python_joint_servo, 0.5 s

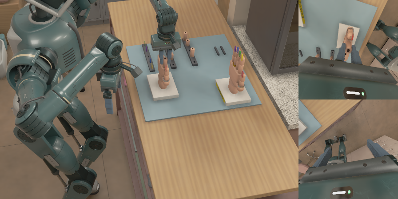R joints 129 64 -92 110 -61 114 -128, 353 -298 1219, 0 0 -100, 0 -100 0, 110. L joints 113 25 -107 91 111 -84 -8, 474 85 1071, -1 0 -100, -94 -34 1, 18. Torso joints 424. Base. Camera 619 -1283 2215, -11 70 -70, 99 15 0
right.servo_j([2.253, 1.115, -1.613, 1.913, -1.073, 1.991, -2.242])
right.gripper.move(0.110)
left.servo_j([1.970, 0.428, -1.860, 1.588, 1.937, -1.462, -0.135])
left.gripper.move(0.018)
torso.move(0.424)
base.move(0.000, 0.000, 0.000)

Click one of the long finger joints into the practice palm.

left.servo_j([1.962, 0.427, -1.862, 1.589, 1.931, -1.456, -0.134])
left.gripper.move(0.032)
